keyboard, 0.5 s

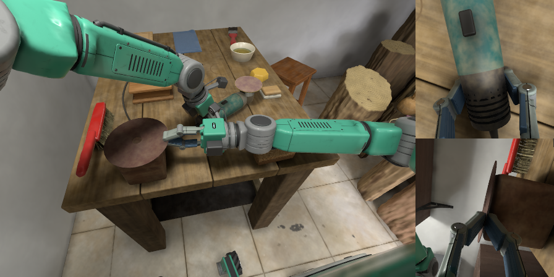R -95 352 295, -100 0 -6, 0 100 0, 1. L 5 448 455, 28 93 24, 66 0 -75, 49. Camera 468, 0 77 64, 100 0 0

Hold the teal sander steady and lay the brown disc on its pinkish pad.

R> a1 r26 w1 x1 L> x10
